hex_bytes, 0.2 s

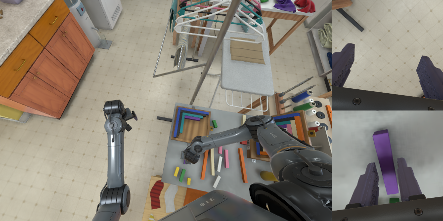R 141 948 24, 0 100 0, 99 0 -17, 30. L -230 735 216, 0 100 0, -91 0 -41, 94. Base. Camera 1864, 0 93 36, 100 0 0

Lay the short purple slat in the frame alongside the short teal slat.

8037FD80E800800800FEB800800800800800800000800800800
